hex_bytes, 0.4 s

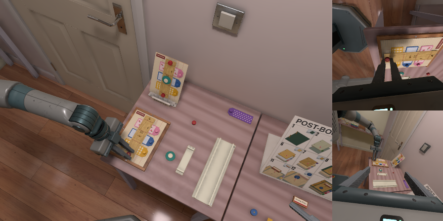R 248 618 5, -57 38 73, 69 -26 67, 128. L -139 920 275, 43 89 -16, 35 0 93, 17. Base. Camera 1735, 0 89 45, 100 0 0

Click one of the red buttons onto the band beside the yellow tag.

8008008008008008000008147FE82A800800800C51800800800
